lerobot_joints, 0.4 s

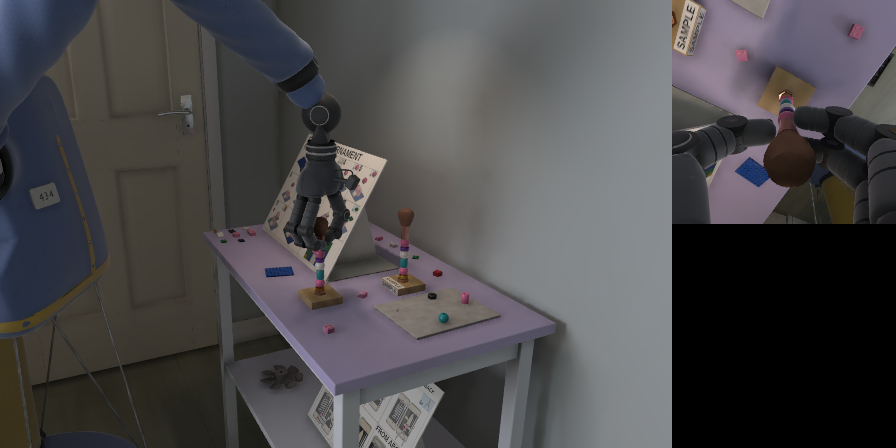R joints 134 15 -128 110 -53 32 -55, 698 -9 120, 0 0 -100, -55 -83 0, 13, tips 0 -19 158, 15 17 160, -15 17 160. Torso joints 454. Base. Camera 821 -1088 508, -8 95 -30, 100 9 0
{"j1.pos": 134.0, "j2.pos": 14.7, "j3.pos": -128.2, "j4.pos": 109.6, "j5.pos": -53.0, "j6.pos": 32.0, "j7.pos": -55.5, "grip.pos": 9, "thumb_x.pos": 0.0, "thumb_y.pos": -18.7, "thumb_z.pos": 158.3, "index_x.pos": 15.2, "index_y.pos": 16.8, "index_z.pos": 159.8, "middle_x.pos": -15.2, "middle_y.pos": 17.0, "middle_z.pos": 160.2, "t1.pos": 453.9, "forward.pos": 0.0, "left.pos": 0.0, "turn_left.pos": 0.0}

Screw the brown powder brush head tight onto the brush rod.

{"j1.pos": 137.5, "j2.pos": 12.1, "j3.pos": -133.7, "j4.pos": 110.3, "j5.pos": -45.6, "j6.pos": 33.8, "j7.pos": -99.9, "grip.pos": 8, "thumb_x.pos": 0.0, "thumb_y.pos": -18.4, "thumb_z.pos": 158.3, "index_x.pos": 15.2, "index_y.pos": 16.9, "index_z.pos": 159.7, "middle_x.pos": -15.2, "middle_y.pos": 16.5, "middle_z.pos": 160.2, "t1.pos": 455.1, "forward.pos": 0.0, "left.pos": 0.0, "turn_left.pos": 0.0}
